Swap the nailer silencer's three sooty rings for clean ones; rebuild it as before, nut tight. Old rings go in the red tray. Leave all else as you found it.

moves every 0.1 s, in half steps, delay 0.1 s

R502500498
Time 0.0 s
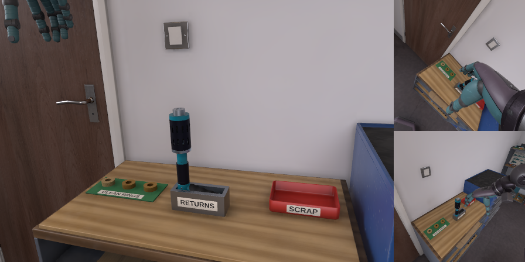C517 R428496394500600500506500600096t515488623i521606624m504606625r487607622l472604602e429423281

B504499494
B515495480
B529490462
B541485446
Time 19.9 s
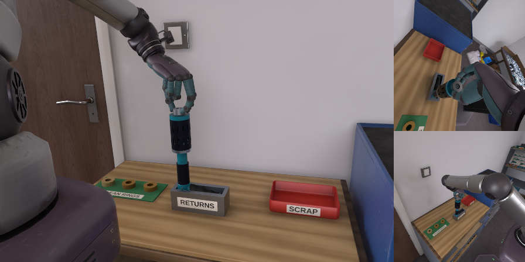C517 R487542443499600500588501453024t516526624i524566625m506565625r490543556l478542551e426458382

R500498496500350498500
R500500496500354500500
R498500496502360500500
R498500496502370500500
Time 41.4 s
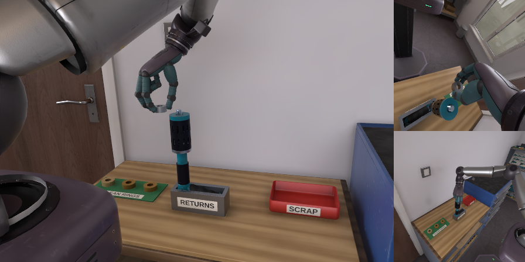C517 R474540434501600500404501471024t515526624i524564625m506567624r490543556l478542551e508469363

R449620461502598502500
R459626468502598502500
R468630475502598500500
R474632480502598500500
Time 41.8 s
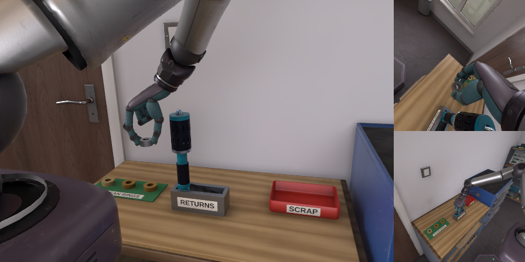C517 R465563428500600499405501532024t515527624i524565625m506567625r490543556l478542551e513466350

R479634484502598500500
R483634486502598500500
R489636489502598500500
R493632491502596498500
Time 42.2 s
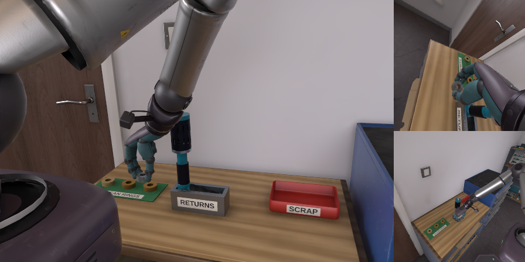C517 R462582426499600499431500573024t515527624i524565625m506567625r490543556l478542551e512466353

R497622494502586498500
R499606494502576496500e466560585
R501586494500560496500e476560568
R503566494500546496500t501511498i499494499m500495499e481554552
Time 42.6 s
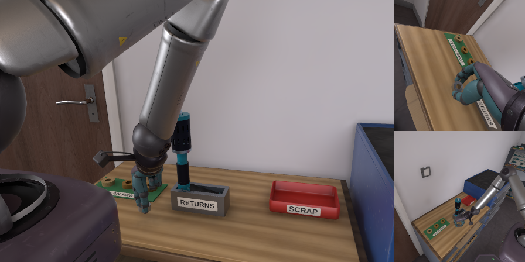C517 R462603425499600500477500597024t515527624i524565625m506567625r490543556l478542551e506475369

R502542496500528498500t500504499i500498499m500498499e485534535
Rt500499500i500501500m500501500e492518517
Rt500497500i500503500m500503500
Rt500495500i500505500m500505500
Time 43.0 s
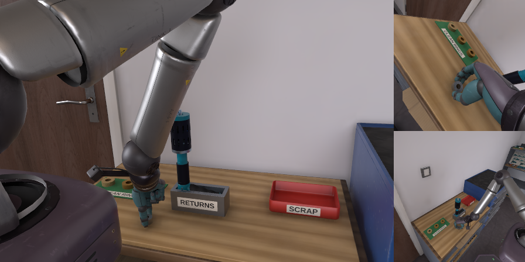C517 R462608425500600500489500599027t515525624i524566625m506568625r490543556l478542551e504480373

Rt500490500i499512500m500510500r500498504l500499501
Rt500493500i499509500m500507500l501498505
Rr500498507l500499504
Rr500500504l500499503
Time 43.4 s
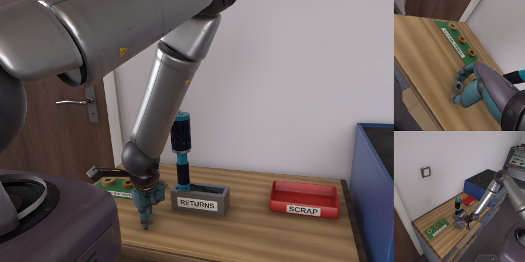C517 R462608425500600500489500599045t515517624i524577626m506577625r490541559l478540554e504480374

Rr500500503l500500502
Rr500500502
Rr500500502l501500502
Rm501500500r500500502
Rl500500502
Rr500499501
Rl500500501
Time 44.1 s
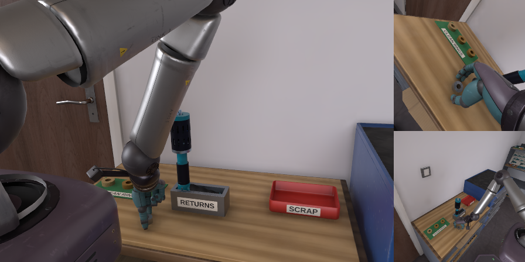C517 R462608425500600500489500599046t515516624i523577626m507577625r490541565l478539559e504480374

hold
hold
hold
R498498500
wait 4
R498476498500502500500
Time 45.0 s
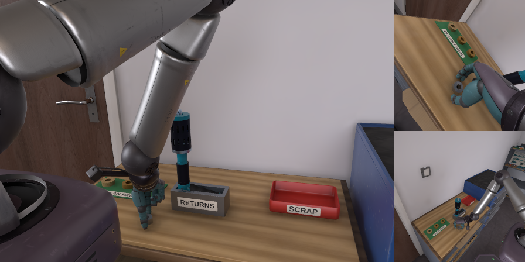C517 R462608425500600500489500599046t515516624i523577626m507577625r490540566l478539559e504480374

R500448498500504502500t500494500i500506500m500506500
R500414500502512504500t500490500i500510500m500510500
R502390498501518506500i500508500
R504374500501524508500e455382448
